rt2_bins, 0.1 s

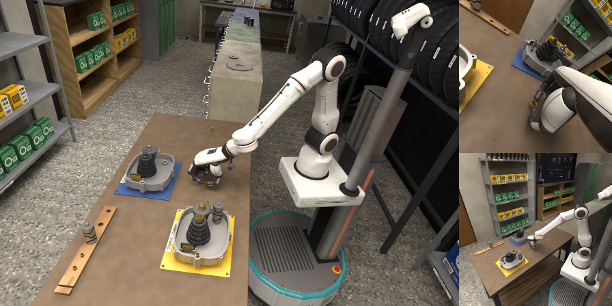R 593 91 23, 5 -2 -100, 90 -42 5, 6, tips 24 45 155, 25 83 157, 9 63 95, -14 59 84, -30 58 77. Base. Camera 703 1017 839, -18 -80 -57, -98 15 10

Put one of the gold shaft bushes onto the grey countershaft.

0 133 127 135 128 128 128 255 128 128 128 129 127 127 128 128 128 128 128 128 127 128 127 128 128 128
